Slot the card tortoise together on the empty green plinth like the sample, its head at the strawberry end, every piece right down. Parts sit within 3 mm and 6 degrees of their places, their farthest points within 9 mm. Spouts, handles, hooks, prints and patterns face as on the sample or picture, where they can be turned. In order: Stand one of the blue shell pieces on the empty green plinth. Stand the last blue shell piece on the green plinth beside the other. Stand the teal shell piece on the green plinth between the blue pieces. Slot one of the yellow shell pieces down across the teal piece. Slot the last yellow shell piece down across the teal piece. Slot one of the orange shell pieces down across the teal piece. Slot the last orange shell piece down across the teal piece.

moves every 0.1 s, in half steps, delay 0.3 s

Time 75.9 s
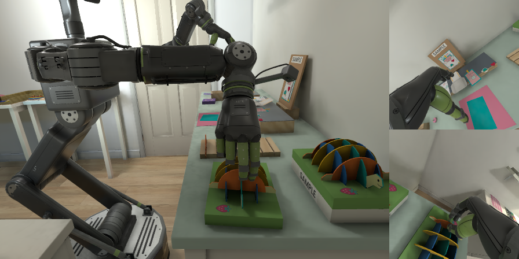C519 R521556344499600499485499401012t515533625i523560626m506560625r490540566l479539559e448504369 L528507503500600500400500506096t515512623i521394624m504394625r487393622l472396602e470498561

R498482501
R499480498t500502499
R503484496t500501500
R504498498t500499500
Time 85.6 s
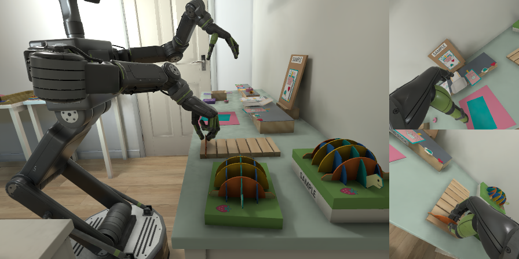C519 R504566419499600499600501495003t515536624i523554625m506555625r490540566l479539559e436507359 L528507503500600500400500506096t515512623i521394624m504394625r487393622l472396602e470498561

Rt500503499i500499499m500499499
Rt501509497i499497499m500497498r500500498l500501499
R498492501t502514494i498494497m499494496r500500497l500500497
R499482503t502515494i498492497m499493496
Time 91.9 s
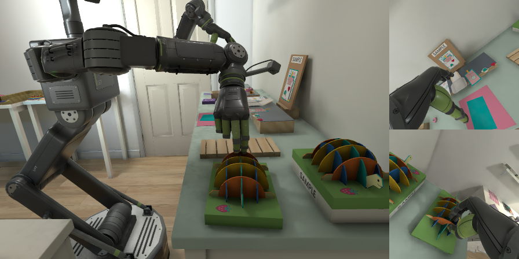C519 R523554371500600498485498401011t515534624i523560625m507560625r490541561l479539555e454497376 L528507503500600500400500506096t515512623i521394624m504394625r487393622l472396602e470498561

R496518502
R498520501l500500501
R498518501
R498516501
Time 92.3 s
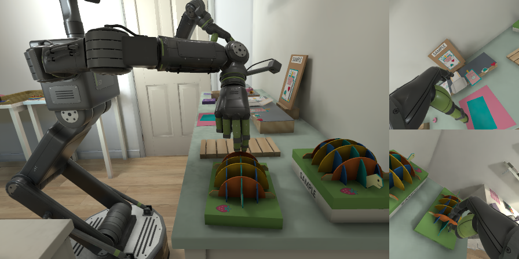C519 R523556373499600500485500401010t515534624i523560625m507559625r490540566l478539559e454498377 L528507503500600500400500506096t515512623i521394624m504394625r487393622l472396602e470498561

hold
Ri500501501m500503502l501500500
R498512501m500504502
Rm500504502
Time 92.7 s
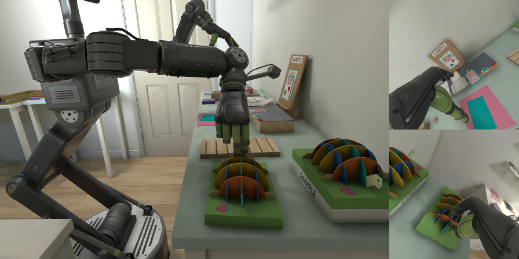C519 R523558373500600499485499401009t515534624i523559624m506557624r490540566l478539559e455499377 L528507503500600500400500506096t515512623i521394624m504394625r487393622l472396602e470498561

Ri501502501m500505503
R496504502
R496492502m500506503
R497472499i501501501m500506503
R497452499
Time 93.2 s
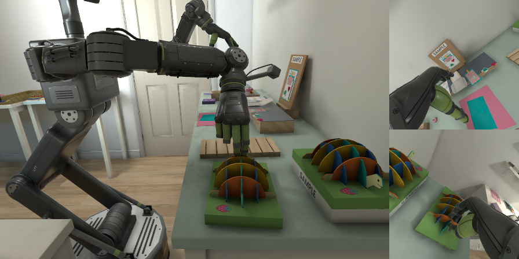C519 R523558373500600499485499401009t515534624i524559625m506558625r490540566l479539559e455499377 L528507503500600500400500506096t515512623i521394624m504394625r487393622l472396602e470498561

R496452500i500499500m500499500
R496466502i499499499m500497498
R496484502m500496498
hold
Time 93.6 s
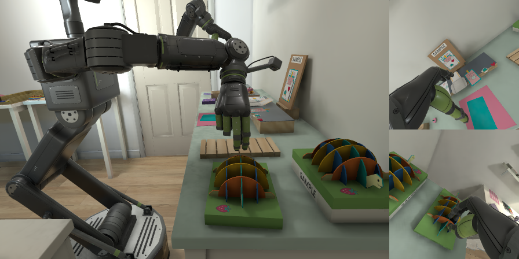C519 R523551373499600500485500401013t515534624i525560626m506563627r490540566l479539559e454496376 L528507503500600500400500506096t515512623i521394624m504394625r487393622l472396602e470498561

hold
hold
R498490501t500493500i500506500m500507500
R496478502t500481500i500518500m500518500
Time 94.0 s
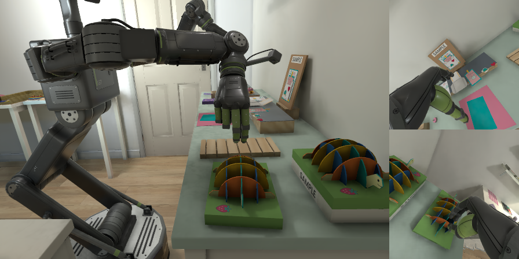C519 R523549373499600500485500401010t515534624i524560625m506560625r490540566l479539559e454495376 L528507503500600500400500506096t515512623i521394624m504394625r487393622l472396602e470498561

R488464503498500501500t500471500i500523501m500527500
R478452504494500501500t500464500i500536500m500531501e491468495
R458442504489500501500t500472499i500529499m500529500e478446486
R441438506487500502500m500521499e469436481
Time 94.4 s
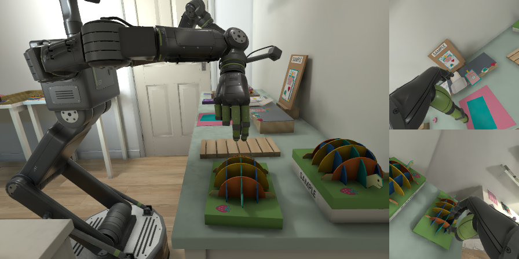C519 R522545373499600499485499401042t515518625i524575626m506575626r490540566l479539559e453493376 L528507503500600500400500506096t515512623i521394624m504394625r487393622l472396602e470498561

R428444507486500502500t500492498i500507499e463430482
R424452507486500504500i500504499e461430488
R431462508490502502500e464444490
R443472507495502503500e471468490
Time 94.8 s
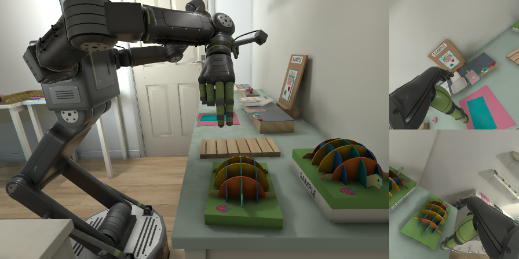C519 R511533374499600490486490402096t515491624i524604625m506605625r490540566l479539559e447480372 L528507503500600500400500506096t515512623i521394624m504394625r487393622l472396602e470498561

R462480505
R477488502499500503500
R489492501
hold
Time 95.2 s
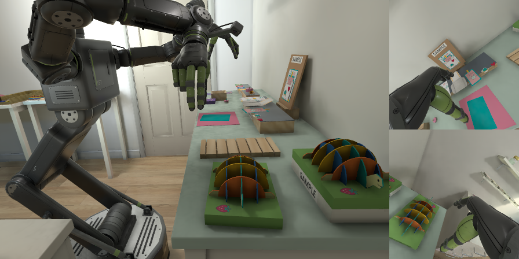C519 R499527375497599485485485402096t515488623i524606624m506606625r490540566l479539559e440472369 L528508503499600500400499506096t515512623i521394624m504394625r487393622l472396602e470498561

hold
hold
hold
hold
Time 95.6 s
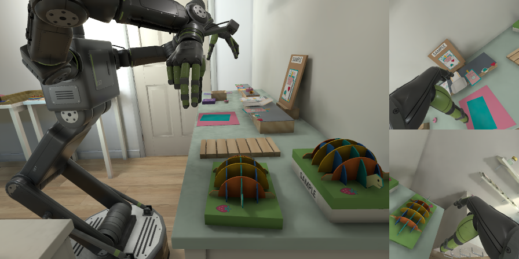C519 R498527375497599485485485402096t515488623i524606624m506606625r490540566l479539559e439471369 L528507503500600500400500506096t515512623i521394624m504394625r487393622l472396602e470498561

hold
hold
hold
hold
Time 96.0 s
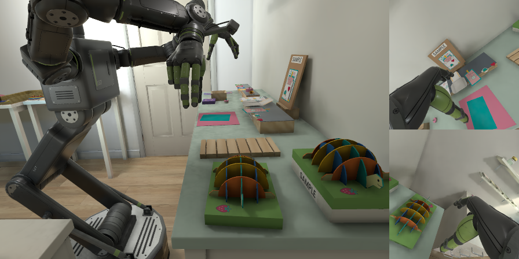C519 R498526375497599485485485402096t515488623i524606624m506606625r490540566l479539559e439471369 L528507503500600500400500506096t515512623i521394624m504394625r487393622l472396602e470498561

hold
hold
hold
hold
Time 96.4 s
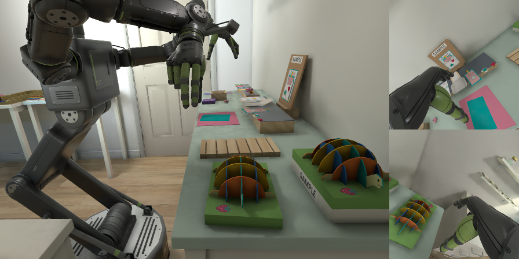C519 R498527375497599485485485402096t515488623i524606624m506606625r490540566l479539559e439471369 L528507503500600500400500506096t515512623i521394624m504394625r487393622l472396602e470498561

done
